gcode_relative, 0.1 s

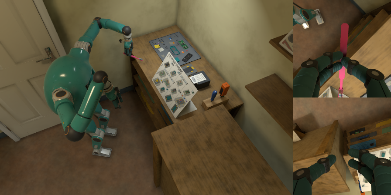R 390 -258 1236, 26 2 -97, -23 97 -4, 22, tips 0 -20 145, 12 19 146, -12 19 147. L 322 418 975, 1 -2 -100, 39 92 -2, 0, tips 0 7 145, 12 -7 146, -12 -6 147. Base. Camera 652 -932 2275, -9 57 -82, 99 11 -3

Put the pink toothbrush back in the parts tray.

T1 G91 G1 X0.0 Y0.0 Z0.0 A0.0 B0.0 C0.0 S22.2
M100 (base) 2.3 10.1 -1.1
